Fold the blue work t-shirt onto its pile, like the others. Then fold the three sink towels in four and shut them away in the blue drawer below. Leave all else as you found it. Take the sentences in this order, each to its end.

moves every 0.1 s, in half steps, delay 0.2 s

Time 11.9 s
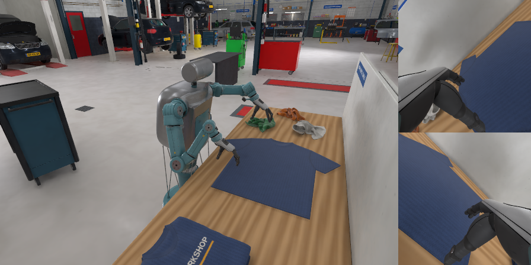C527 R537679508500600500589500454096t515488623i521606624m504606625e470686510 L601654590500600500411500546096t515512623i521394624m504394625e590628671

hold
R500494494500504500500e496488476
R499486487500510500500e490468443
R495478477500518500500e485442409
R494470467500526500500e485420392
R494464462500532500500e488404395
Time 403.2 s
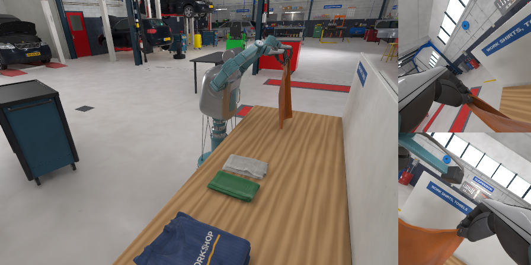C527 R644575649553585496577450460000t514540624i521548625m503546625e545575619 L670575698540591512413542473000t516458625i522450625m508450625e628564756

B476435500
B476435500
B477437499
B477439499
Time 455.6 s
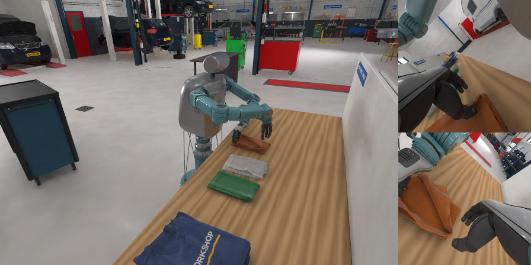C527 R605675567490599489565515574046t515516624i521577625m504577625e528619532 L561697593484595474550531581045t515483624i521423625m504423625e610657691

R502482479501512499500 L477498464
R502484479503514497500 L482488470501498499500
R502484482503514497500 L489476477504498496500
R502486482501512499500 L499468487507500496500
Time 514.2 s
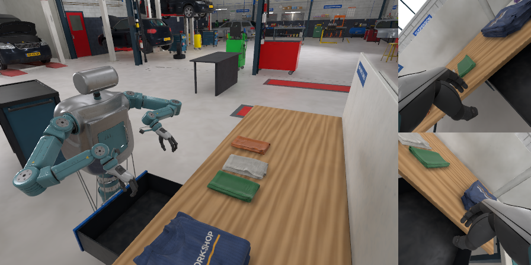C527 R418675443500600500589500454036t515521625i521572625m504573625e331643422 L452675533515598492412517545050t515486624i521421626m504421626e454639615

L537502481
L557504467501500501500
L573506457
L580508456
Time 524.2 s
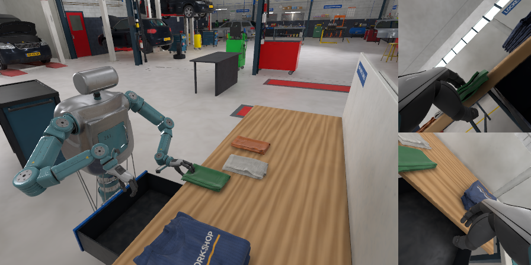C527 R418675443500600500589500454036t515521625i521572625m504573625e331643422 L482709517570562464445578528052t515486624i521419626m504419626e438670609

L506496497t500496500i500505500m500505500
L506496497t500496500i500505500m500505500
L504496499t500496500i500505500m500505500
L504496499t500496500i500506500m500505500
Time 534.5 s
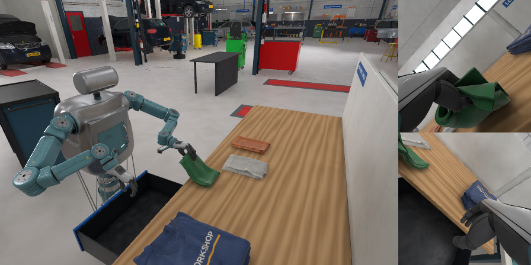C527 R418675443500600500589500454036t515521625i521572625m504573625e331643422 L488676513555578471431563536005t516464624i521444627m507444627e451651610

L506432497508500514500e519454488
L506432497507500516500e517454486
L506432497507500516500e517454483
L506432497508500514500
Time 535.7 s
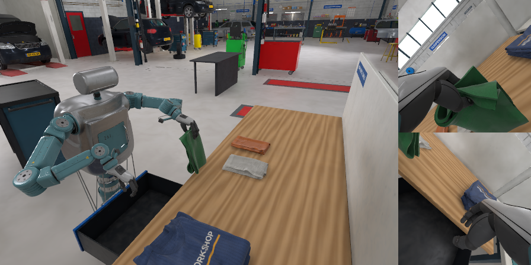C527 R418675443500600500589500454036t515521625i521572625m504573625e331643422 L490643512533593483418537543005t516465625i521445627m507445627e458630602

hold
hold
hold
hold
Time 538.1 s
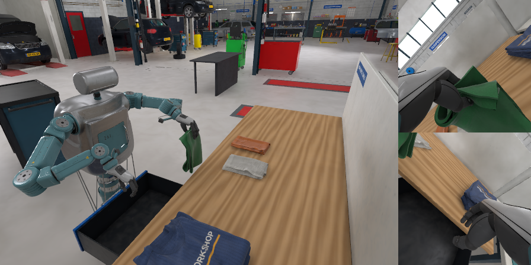C527 R418675443500600500589500454036t515521625i521572625m504573625e331643422 L490643512533593483418537543005t515465625i521445627m507445627e458630602

hold
hold
hold
hold
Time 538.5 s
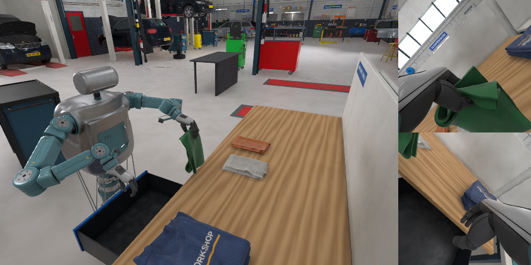C527 R418675443500600500589500454036t515521625i521572625m504573625e331643422 L490643512533593483418537543005t515465625i521445627m507445627e458630602

hold
hold
hold
hold
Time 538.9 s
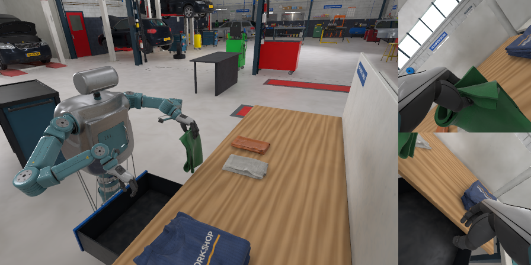C527 R418675443500600500589500454036t515521625i521572625m504573625e331643422 L490643512533593483418537543005t515465625i521445627m507445627e458630602

hold
hold
hold
hold
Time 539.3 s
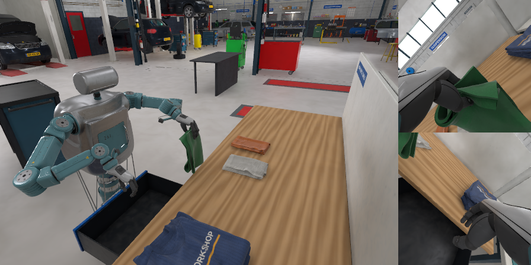C527 R418675443500600500589500454036t515521625i521572625m504573625e331643422 L490643512533593483418537543005t515465625i521445627m507445627e458630602

hold
hold
hold
hold
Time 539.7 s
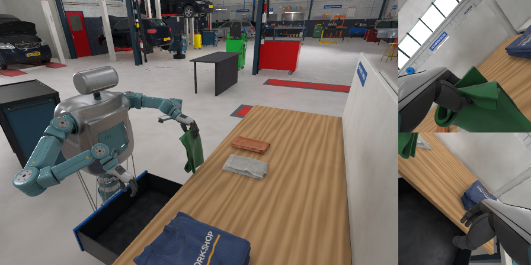C527 R418675443500600500589500454036t515521625i521572625m504573625e331643422 L490643512533593483418537543005t515465625i521445627m507445627e458630602

hold
hold
hold
hold
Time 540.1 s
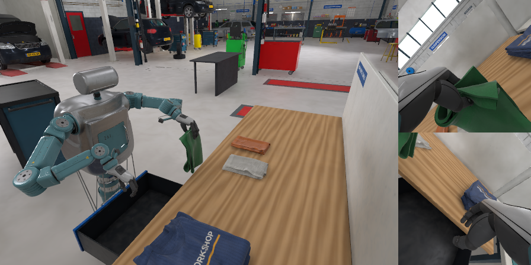C527 R418675443500600500589500454036t515521625i521572625m504573625e331643422 L490643512533593483418537543005t515465625i521445627m507445627e458630602

hold
hold
hold
B500501496
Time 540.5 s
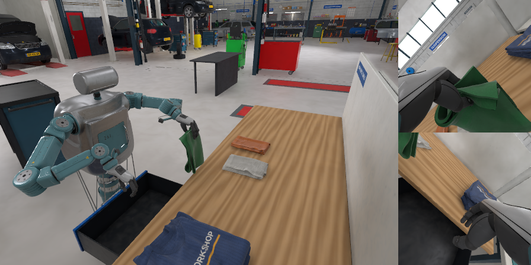C527 R418675443500600500589500454036t515521625i521572625m504573625e331643422 L490643512533593483418537543005t515465625i521445627m507445627e458630602

B500505490
B499509482
B499513475
B499517468
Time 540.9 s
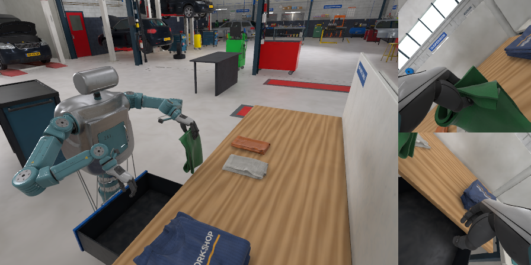C527 R416675442500600500588500452036t515521625i521572625m504573625e328643424 L490643510533593482419537545005t516465625i521445627m507445627e460630600

B499521462
B499524456
B499527450
B499530444
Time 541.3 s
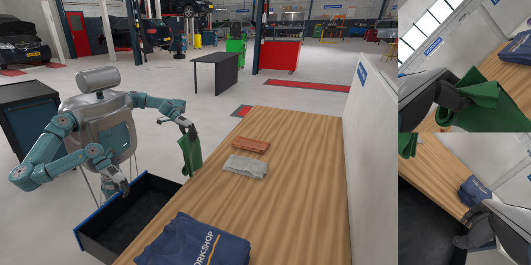C527 R407675442500600500582500443036t515521625i521572625m504573625e317643435 L488643502531593479424537553005t516465625i521445627m507445626e468630593

B500532439
B500535434
B499537430
B499539427
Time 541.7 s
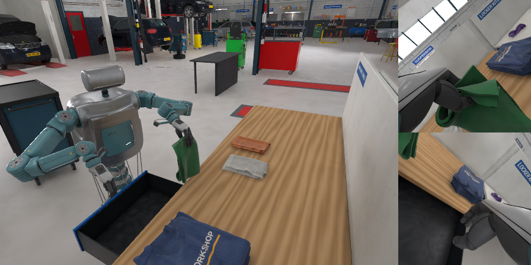C527 R392675444500600500570500429036t515521625i521572625m504573625e301643453 L482643488526593474435537566005t516465625i521445627m507445626e480630581

B500540424
B500541422
B500542420
B500543419
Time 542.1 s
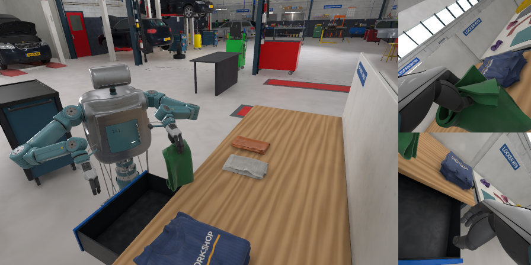C527 R373675450501600500552500415036t515521625i521572625m504573625e287643480 L471643472520593469452537579005t517465625i521445627m507445626e490630562

B500543419
B500543419
B500543420
B500542422
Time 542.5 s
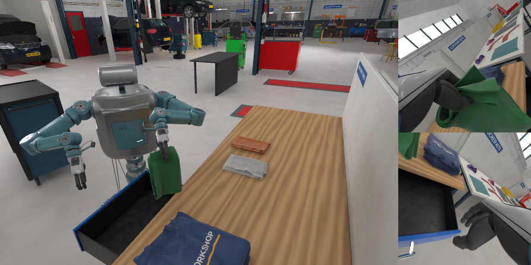C527 R355675461501600500529500404036t515521625i521572625m504573625e279643513 L455643458511593465473537589005t517465625i521445627m507446626e497630540

B500540424
B499538427
B499537430
B500535434
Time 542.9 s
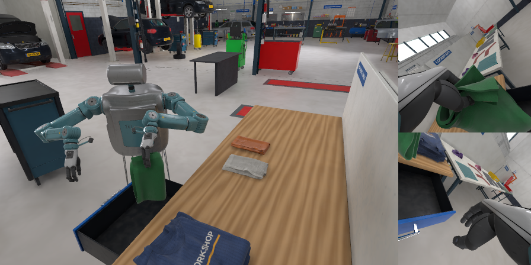C527 R341675476500600500505500400036t515521625i521572625m504573625e279643544 L437643448502593463495537593005t518465625i521445627m507446626e497630519

B500532439
B499529444
B499527450
B499524456
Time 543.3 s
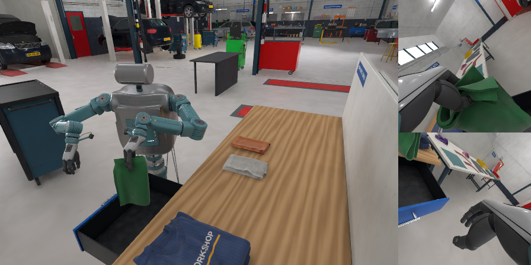C527 R332675490500600500485500401036t515521625i521572625m504573625e285643568 L421643444495593463514537592005t518465625i521445627m507446626e494630502

B499520462
B499517468
B499513475
B499509482
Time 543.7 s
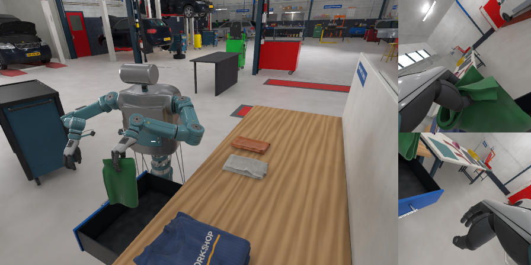C527 R328675500500600500472500404036t515521625i521572625m504573625e291643583 L410643443490593464526537589005t518465625i521445627m507446626e491630491

B500505489
hold
hold
hold
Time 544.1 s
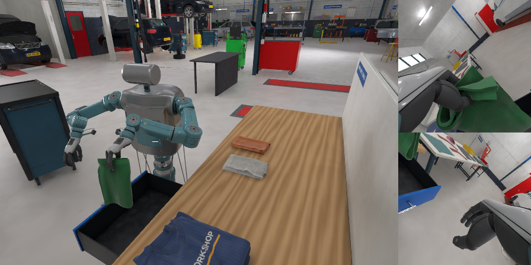C527 R326675505500600500467500406036t515521625i521572625m504573625e293643587 L406643443488593465530537588005t518465625i521445627m507446626e489630488

hold
hold
hold
hold
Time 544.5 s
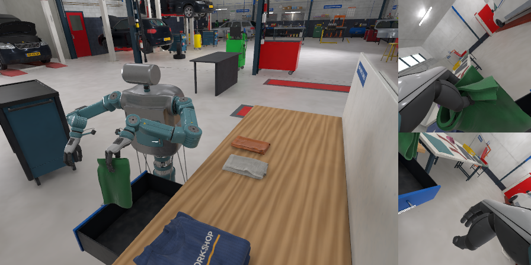C527 R326675504500600500467500405036t515521625i521572625m504573625e293643587 L406643443488593465530537588005t518465625i521445627m507446626e489630488

hold
hold
hold
hold
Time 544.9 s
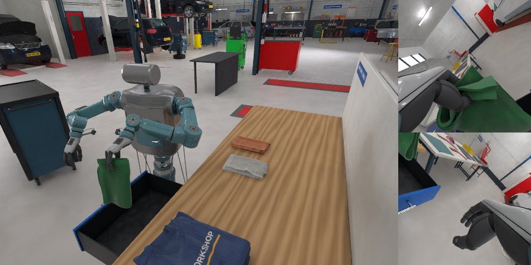C527 R326675504500600500467500405036t515521625i521572625m504573625e293643587 L406643443488593465530537588005t518465625i521445627m507446626e489630488

hold
hold
hold
hold
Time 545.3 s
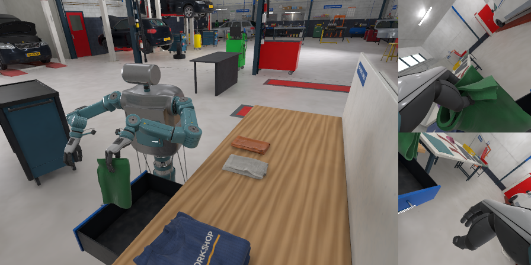C527 R326675504500600500467500405036t515521625i521572625m504573625e293643587 L406643443488593465530537588005t518465625i521445627m507446626e489630488

hold
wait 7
L496512490500502500500
L492524480
L486542469500504500500
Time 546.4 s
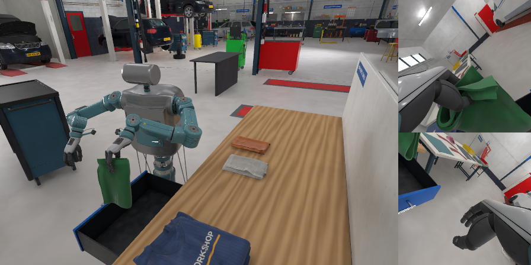C527 R326675504500600500467500405036t515521625i521572625m504573625e293643587 L406643443488593465530537588005t518465625i521445627m507446626e489630488

L485552462500508500500
L485558459500508500500
L485558462499506501500
L485562467499506501500
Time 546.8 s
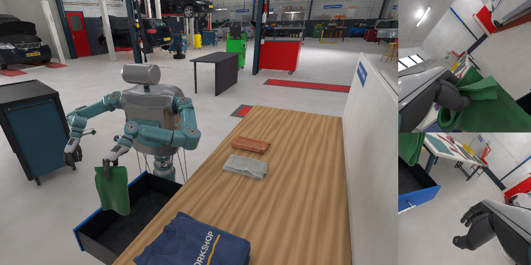C527 R326675504500600500467500405036t515521625i521572625m504573625e293643587 L403653436487593466534537587005t519465625i521445627m507446626e487635489

L488562470499508501500e493520504
L491564476500508500500
L492564480500506500500
L492568483500506500500
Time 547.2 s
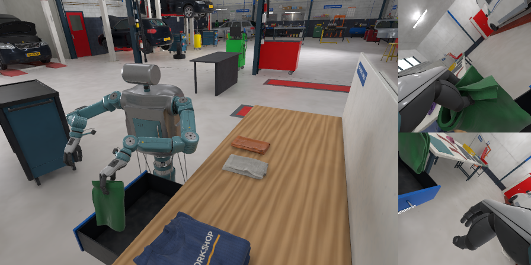C527 R326675504500600500467500405036t515521625i521572625m504573625e293643587 L400666429485593466538537585005t519465625i521445627m507446626e485640490

L492570486
L495574489499504501500
L496576490
L496574490500502500500e484526510
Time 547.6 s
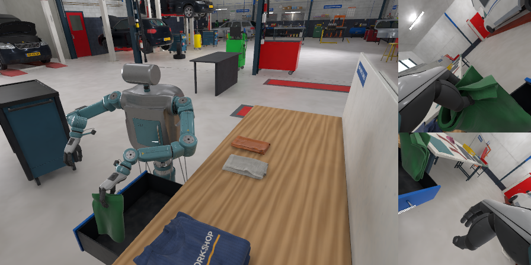C527 R326675504500600500467500405036t515521625i521572625m504573625e293643587 L398681425484593467541537583004t519465625i521445627m507446626e483647492

L497568494500502500500e486520508
L500556503500502500500
L508548514501502499500
L521538536504502499500
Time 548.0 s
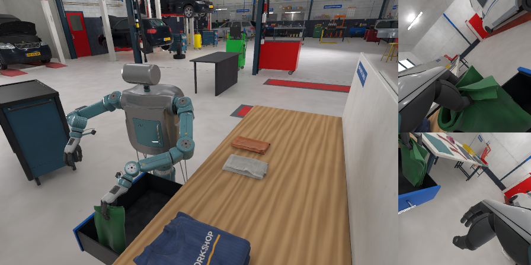C527 R326675504500600500467500405036t515521625i521572625m504573625e293643587 L397696424483593467542537583004t519465625i521445627m507446626e480652494

L530534554504500499500
L531534561504500499500
L529536559506500497500
L527538554506500497500
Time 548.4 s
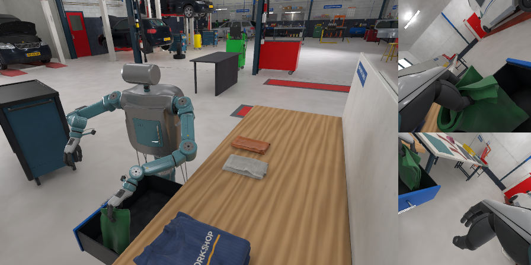C527 R326675504500600500467500405036t515521625i521572625m504573625e293643587 L402704432484594469543535583004t519465625i521445627m507446626e488658498

L527540551506500497500e531514518
L525544549506500497500t502460479e527514516
L523546547506502497500
L522550546506502497500
